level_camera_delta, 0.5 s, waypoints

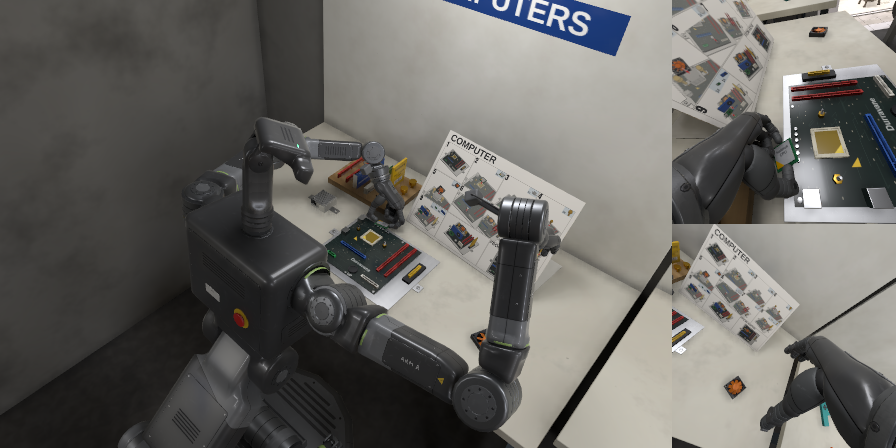R 367 776 707, 0 100 0, 69 0 72, 96, tips 15 -12 123, 21 106 124, 4 106 125, -13 107 122, -28 104 102. L 147 1102 1145, -29 90 -33, -90 -13 43, 21, tips 17 -21 107, 17 -71 108, 6 -44 70, -10 -40 62, -21 -40 56. Base. Camera 1110, 0 69 72, 100 -1 0

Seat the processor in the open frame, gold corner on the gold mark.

R500500500500500500500 L500488500500500500485t500494498i500507498m500500494r500500496l500499497 B500500500
